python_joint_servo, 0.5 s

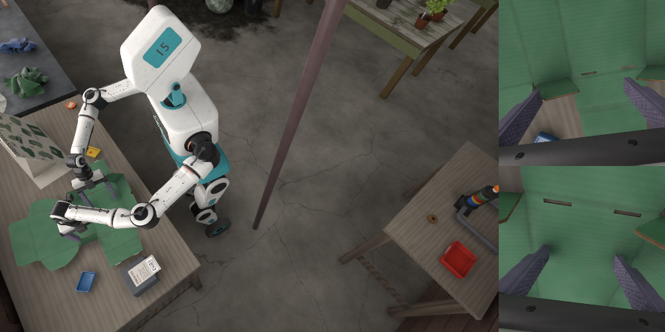R joints 72 20 -96 72 -87 56 -43, 510 -6 18, -1 38 -92, -100 -2 0, 100. L joints 78 21 -85 60 82 -88 -51, 569 162 96, -6 0 -100, -100 -2 6, 128. Torso joints 392. Base. Camera 278 771 1329, -34 -39 -85, -85 52 10
right.servo_j([1.264, 0.345, -1.678, 1.258, -1.512, 0.984, -0.753])
right.gripper.move(0.100)
left.servo_j([1.369, 0.368, -1.478, 1.044, 1.438, -1.540, -0.883])
left.gripper.move(0.128)
torso.move(0.392)
base.move(0.000, 0.000, 0.000)

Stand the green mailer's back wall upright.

right.servo_j([1.235, 0.329, -1.692, 1.230, -1.526, 0.962, -0.764])
left.servo_j([1.366, 0.459, -1.489, 1.255, 1.502, -1.608, -0.763])
left.gripper.move(0.127)
torso.move(0.391)
